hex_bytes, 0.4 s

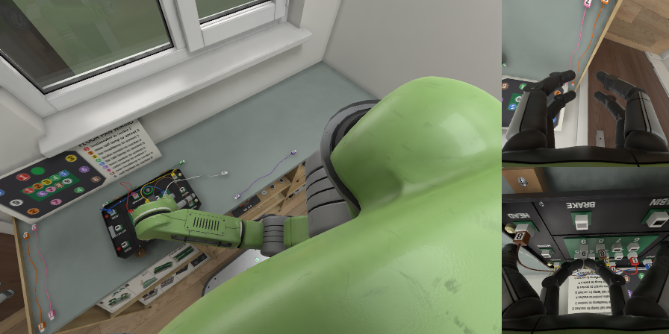R -299 680 226, -31 85 42, -81 -1 -58, 126, tips 18 -98 131, 18 103 128, -18 5 145, -18 -11 145. L -632 587 -45, -39 87 31, -61 1 -79, 30, tips 18 23 147, 18 -23 146, -18 -23 147, -18 23 147. Base. Camera 734, 0 87 49, 100 0 0

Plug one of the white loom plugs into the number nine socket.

8017FF81680080080000080080080080080080080087A82E8007F881B8037FF7FA800800800C3B800800800800800800800800800800800800800800800
